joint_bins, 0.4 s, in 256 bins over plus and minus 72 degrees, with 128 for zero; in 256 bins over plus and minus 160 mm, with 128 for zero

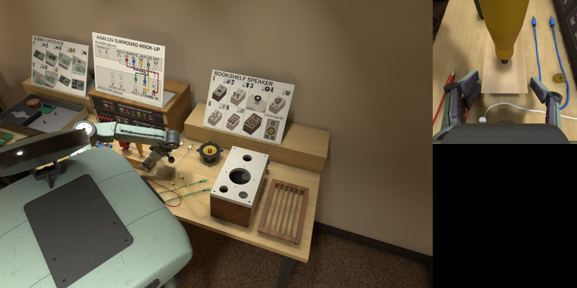R joints 25 109 103 103 -89 -108 -153, 492 -410 850, 54 31 -78, 49 -87 0, 97. Torso joints 607. Base. Camera -506 -9 1921, 56 -47 -68, -64 -76 1

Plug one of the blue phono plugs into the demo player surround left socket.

127 128 129 129 128 130 128 206 128 128 128 128
